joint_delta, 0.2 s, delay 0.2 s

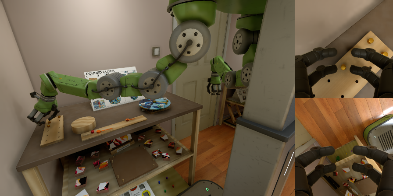R joints 37 -38 96 51 126 140 -61, 369 -414 849, 0 0 -100, -86 51 0, 30, tips 18 -23 131, 18 23 131, -18 23 131, -18 -23 131. L joints 44 42 32 27 22 -81 115, 595 707 889, 37 38 -85, 72 -69 0, 23, tips 19 20 131, 18 -19 131, -18 -20 131, -18 19 130. Torso joints 639. Base. Camera -230 537 1211, 81 -47 -34, -51 -86 -5

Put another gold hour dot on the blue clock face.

Rt500500500i500500500m500500500r500500500 L499493490501493520494500i500500500m500500500r500500500 B500500500
